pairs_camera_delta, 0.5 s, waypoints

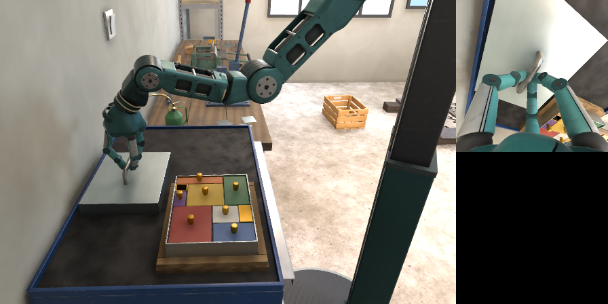R -244 29 869, 0 87 49, 100 -1 2, 5, tips 0 -20 152, 5 3 153, -6 3 152. Base. Camera 1485, 0 -87 -49

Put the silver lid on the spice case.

position x=+22 y=-51 z=-46 rotation rx=+0.0 ry=-0.1 rz=+0.1 grip=+2 thumb thumb_x=+0 thumb_y=+16 thumb_z=-8 index index_x=-21 index_y=-13 index_z=-16 middle middle_x=+18 middle_y=-11 middle_z=-14 | base forward=+0 left=+0 turn_left=+0.0
